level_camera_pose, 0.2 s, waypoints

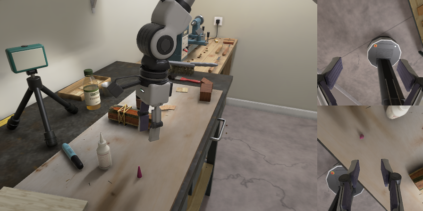R -28 326 482, -11 99 -6, -54 -1 84, 40. L 371 107 10, 0 100 0, -54 0 84, 96. Camera 440, 0 47 88, 100 1 0
R493582370489599494446499584040 L593527252500600500446500584096

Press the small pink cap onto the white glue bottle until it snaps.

R489589362487599491446500584040
